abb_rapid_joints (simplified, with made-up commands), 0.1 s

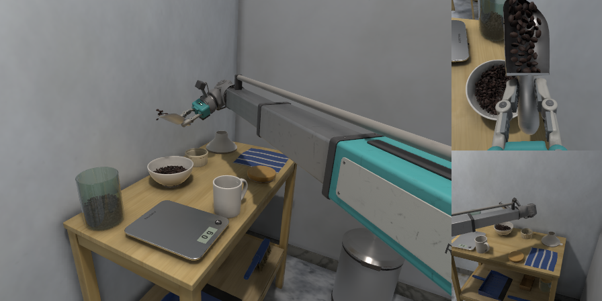R joints -1 254 254 65 -107 59, 977 190 202, -31 86 -41, 81 46 35, 17. Torso joints 521. Camera 62 306 458, 89 -26 -37, -28 -96 1
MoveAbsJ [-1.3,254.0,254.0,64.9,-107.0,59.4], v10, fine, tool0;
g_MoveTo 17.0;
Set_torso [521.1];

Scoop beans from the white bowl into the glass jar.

g_MoveTo 0.2;
